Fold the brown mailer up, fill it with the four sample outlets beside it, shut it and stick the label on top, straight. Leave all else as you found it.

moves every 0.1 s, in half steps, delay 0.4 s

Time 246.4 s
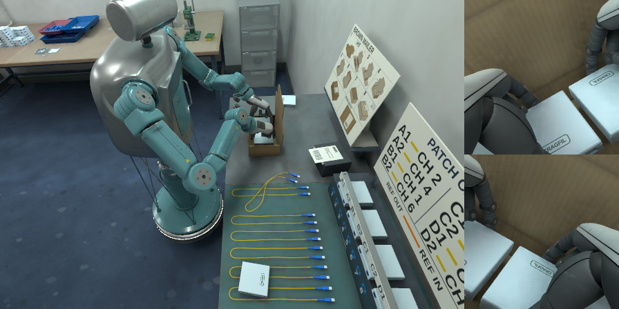C547 R518690449504595531600497498058t515496625i515593626m506545563e458656371 L519690474503595469400503502056t515502625i515406626m506455563e454669547

hold
L500500500
hold
Rt500509502i500489501 Lt501487501i500513501
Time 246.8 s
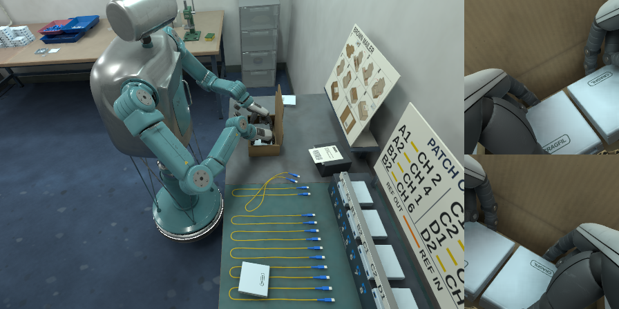C547 R518698450504595531600496498057t516496625i515593626m506545563e455660372 L518699474503595469400503502056t515502625i515406626m506455563e451671548

Rt500503501i500496501 Lt500496501i500504501
Rt500499500i500501500 Lt500501500i500499500
Ri500501500 Lt500501500i500499500
Rt500499500i500501500 Lt500501500i500499500
Rt500499500i500501501 Lt500502500i500498500
Lt500504500i500496500
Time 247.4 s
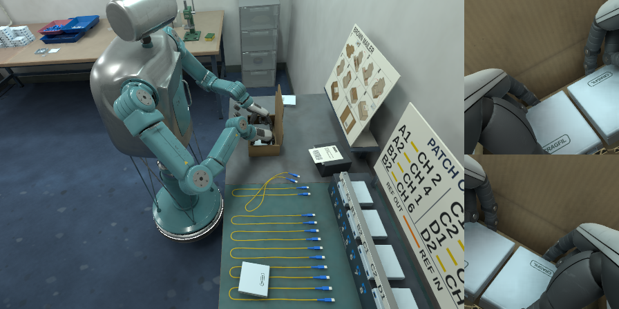C547 R518699450504595531600496498059t516495625i515593626m506545563e455660372 L518699474503595469400504502056t515502625i515406626m506455563e450671548

hold
Li500497500m500501505
Lm500501506
hold
Rt500501500 Lm500500503
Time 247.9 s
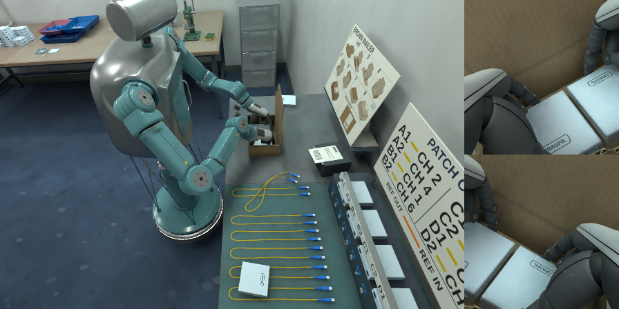C547 R518698450504595531600496498063t516493625i515597626m506545563e455660372 L518699474503595469400504502064t515507624i515400626m506455563e450671548

Rt500502501
hold
hold
R498464498e514482492 L500476502
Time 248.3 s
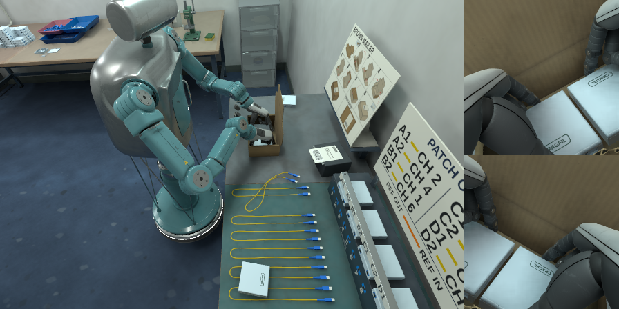C547 R518698450504595531600496498063t516493625i515596626m506545563e455660372 L519699474503595469400504502064t515508624i515401626m506456568e450671548

R497426495 L498450502
R491414480i500503499m500499502 L497440508m500500501
R485426461t499498500i500505499m500499506 L496444511m500500503
R478450431 L494448519t500501500
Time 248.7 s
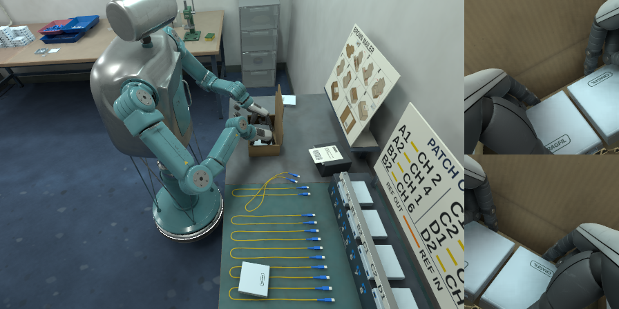C547 R518698450504595531600497498061t516494625i515596626m506545563e455660372 L518698474503595469400503502064t515508624i515401626m506456569e450671548

R474474408t499497499i500503499m500500506 L491452529
R478490394500498502500m500500505e441450408 L486468546
R489496392500496502500i500501500m500500504e437438411 L483482562i500497499
R500498390500496500500m500500503e435434423 L483492570m500500501
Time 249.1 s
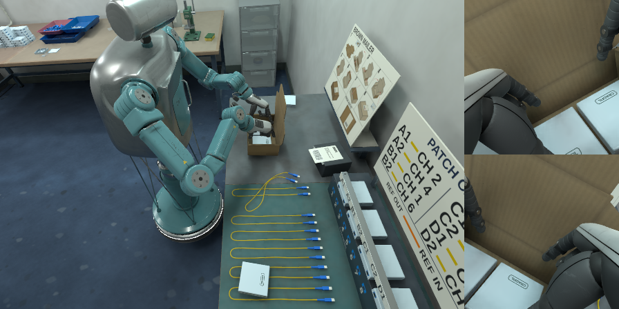C547 R516681444505595531600496498062t516494625i515600626m506543567e457654366 L518686476503595469400504502064t515508624i515401626m506456571e453669549

R502500391500496500500e435432433 L487494571
R502502389500496500500 L489498571m500500502
R502500389500496500500m500500501 L493498572
R502500391500496500500 L495498572
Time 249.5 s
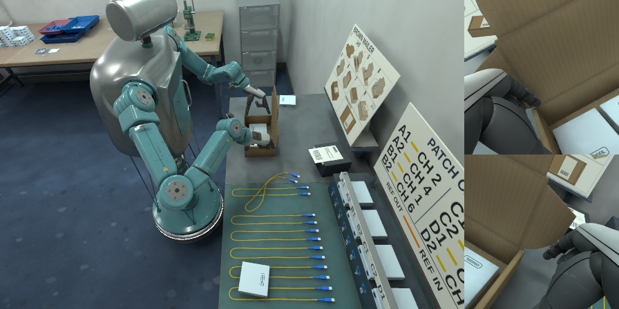C547 R512679421503595531600496500066t515492624i515602625m506543572e445644348 L515680487503595469400504502065t515508624i515400626m506456572e452666556

R504500391500496500500 L499500571
R504500391500496500500 L515502566
R502500389 L534504559
R502500389500498500500 L548504551502502500500
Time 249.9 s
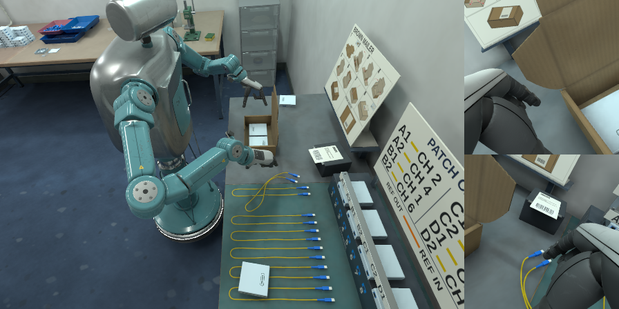C547 R512679395503595531600496503066t515492624i515602625m506543574e429625334 L513679504503595469400504502065t515508624i515400626m506456574e443660573

R502500389500496500500 L555504543
R500502390 L561504535500502500500
R497502392500502500500 L566504530
R489502392500506500500 L568504527500502498500
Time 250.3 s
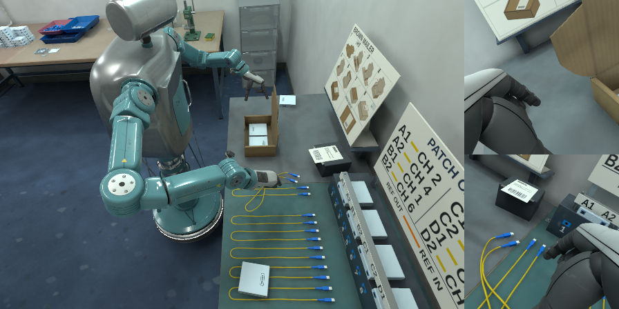C547 R513679374502595531600496505066t515492624i515602625m506543574e423617331 L517680515503595469400503502065t515508624i515400626m506456574e439655579

R483504391500512502500 L568504527500502498500
R475506394500518502500 L566504526500502500500
R468508395498524500500 L566504526500502500500
R464508396498528500500 L566504526
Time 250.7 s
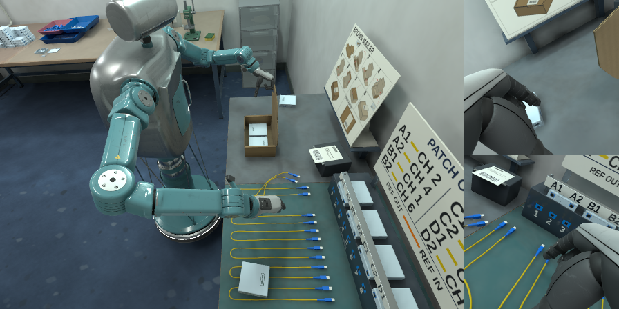C547 R512679350502595531600496505066t515492624i515602625m506543574e420612331 L530681523502595469400503504065t515508624i515400626m506456574e445653579

R462508398500530500500 L568504527500502498500
R460510397500532500500 L568506527
R465510404500530500500 L563504524500502498500
R476506441500520500500 L538502515
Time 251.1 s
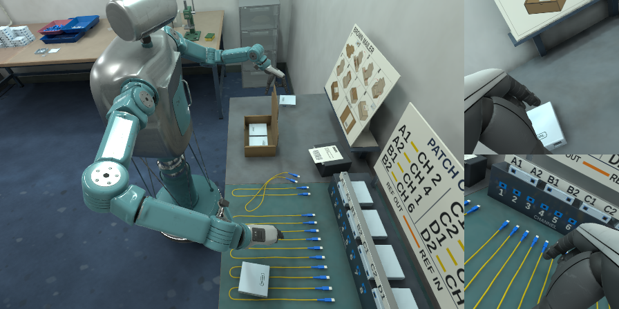C547 R507680327506595530599496490066t515492624i515602625m506543574e417608330 L545682528501595469400503506065t515508624i515400626m506456574e454651574

R491502480 L513500506
R498498498 L502500502502500500500
L500500500
hold
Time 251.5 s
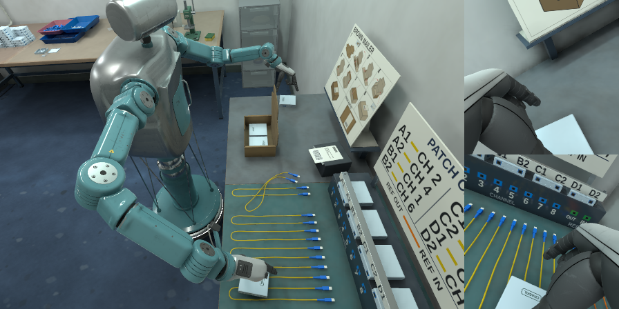C547 R499682306513595529595496468066t515492624i515602625m506543574e415605330 L559682533501595468400504508065t515508624i515400626m506456574e464648567

hold
hold
L458498486500498500500t500497501i501500500
L416496471t500493502i500504501m500500498e437516547
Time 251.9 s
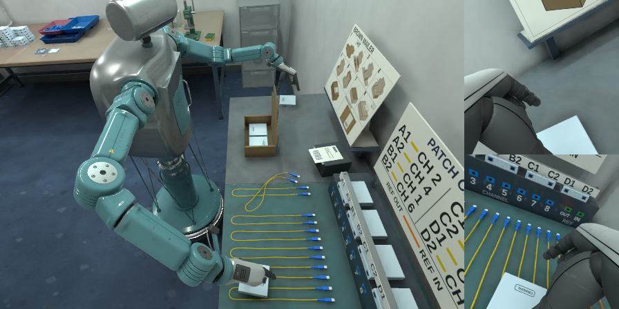C547 R499682306513595529595496468066t515492624i515602625m506543574e414605330 L559682534501595469400503508065t515508624i515400626m506456574e465648567

L395492463500498500500t500498501i500499500m499500500
L395492461498498500500t500495501i500503500m500500499
L397494461498496502500t500491501i500507501m500500497
L397494463t500488502i500510502
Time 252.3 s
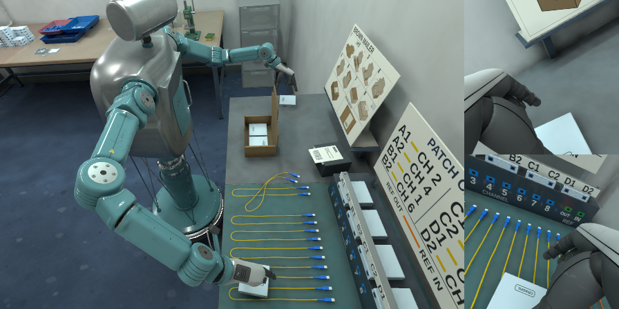C547 R499682306513595528595496468066t515492624i515602625m506543574e415605330 L551682531501595470400504507061t515506625i515403626m506456574e458650572

L397492461500498502500t500506499i500491498m500500502
L400494457m500500503
L415496442500498500500
L435496423
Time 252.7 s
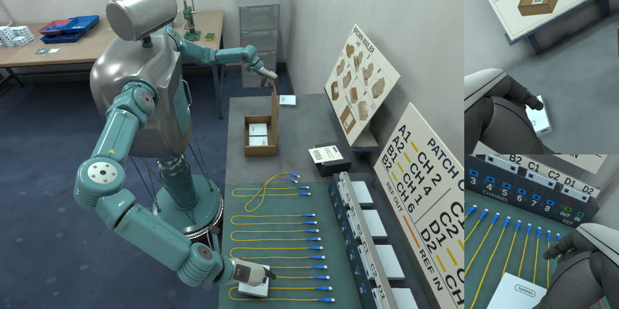C547 R499682306513595529595496468066t515492624i515602625m506543574e415605330 L531681524502595469400504504050t515499626i515411628m506456572e447651579

L465498404
L493498395500500502500
L509500394
L515502397
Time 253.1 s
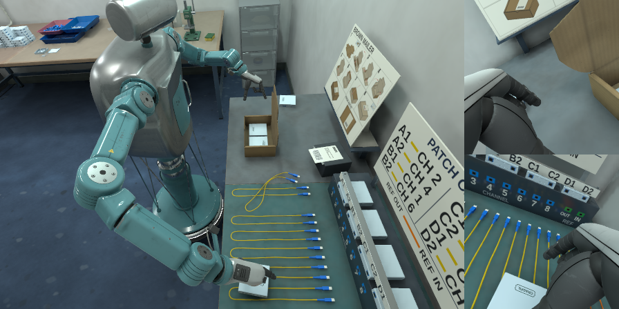C547 R498682306513595528595496468066t515492624i515602625m506543574e415605330 L512680513503595469400504503063t515506625i515400626m506456574e438653582

L518506400
L521506408
L514504444
hold
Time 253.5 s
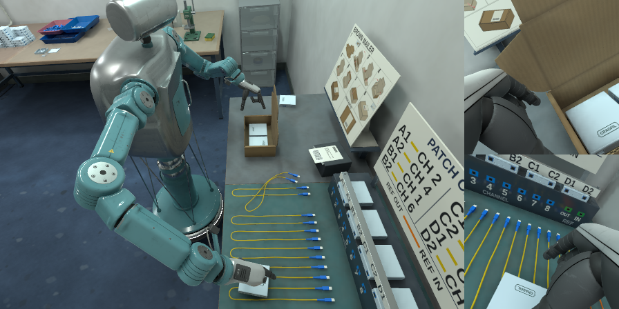C547 R499682306513595528595496468066t515492624i515602625m506543574e414604330 L511680489502595469400503503064t515507625i515399625m506456574e449665561

L500500500
hold
L500506500
L502534498500502500500e488504510
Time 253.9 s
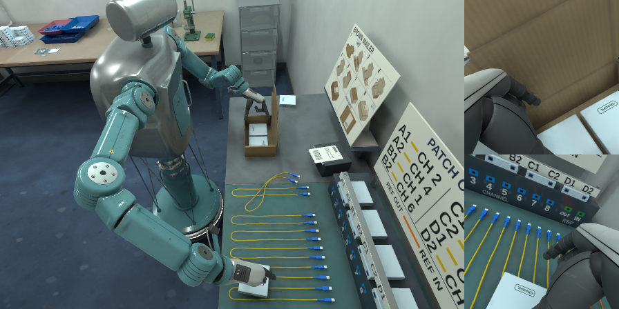C547 R499682306513595528595496468066t515492624i515602625m506543574e414604330 L513681476502595469400503503064t515507625i515399625m506456574e455668549

L503564496500504500500e478508510
L503570496e474512508
L501558496e479512504
L500544498
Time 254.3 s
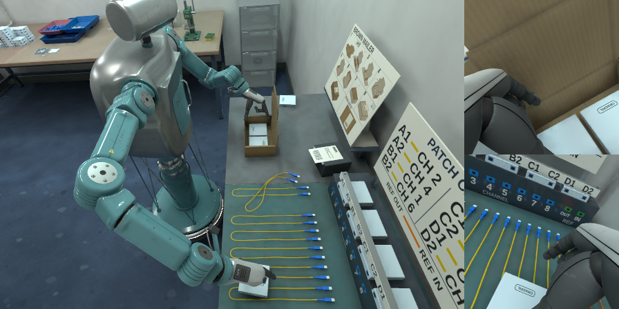C547 R499682306513595528595496468066t515492624i515602625m506543574e414605330 L514683476502595469400503503064t515507625i515399625m506456574e454668550

R500500500 L500534500
L500520500
L500506500
hold
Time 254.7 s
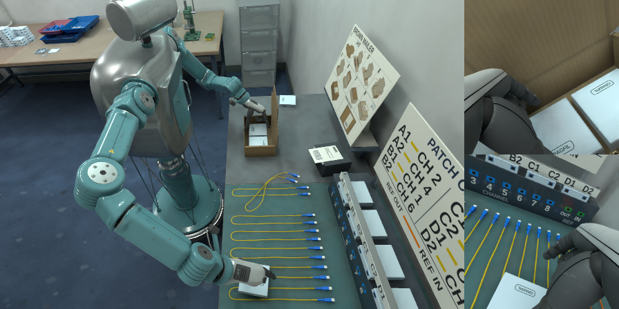C547 R499682306513595528595496468066t515492624i515602625m506543574e414605330 L514696475502595469400503504064t515507625i515399625m506456574e449670551

hold
hold
Lt500498500i500501500
Lt500496500i500503500
Li500503500
